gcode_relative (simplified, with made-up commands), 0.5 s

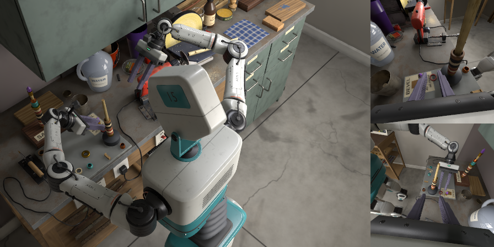R 489 -194 257, 6 66 -75, 100 -8 0, 44. L 577 -37 67, -12 -69 -71, -98 17 0, 34. Base. Camera -377 598 1436, 38 -50 -78, -78 -63 2

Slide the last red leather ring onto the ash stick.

T2 G91 G1 X0.0 Y-2.6 Z-2.3 A-0.3 B0.3 C-0.4 S33.8
